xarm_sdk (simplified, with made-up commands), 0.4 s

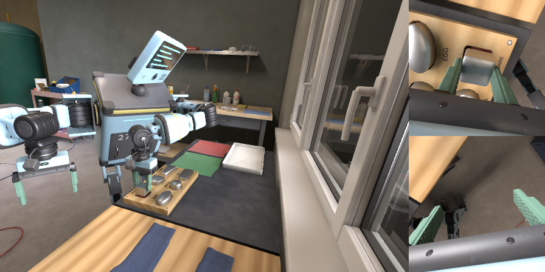R 429 -367 123, 0 0 -100, 0 -100 0, 110. L 425 -89 58, 1 2 -100, -82 -58 -2, 44. Base. Camera 1093 -316 488, -76 58 -30, 59 80 7
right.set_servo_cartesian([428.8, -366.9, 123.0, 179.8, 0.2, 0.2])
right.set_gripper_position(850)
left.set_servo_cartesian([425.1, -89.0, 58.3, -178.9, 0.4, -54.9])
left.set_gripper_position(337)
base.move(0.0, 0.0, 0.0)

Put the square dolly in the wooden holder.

right.set_servo_cartesian([428.6, -366.9, 123.1, 179.8, 0.2, 0.2])
left.set_servo_cartesian([425.6, -89.0, 44.8, -178.9, 0.4, -54.9])
left.set_gripper_position(260)
base.move(0.0, -0.1, 0.0)
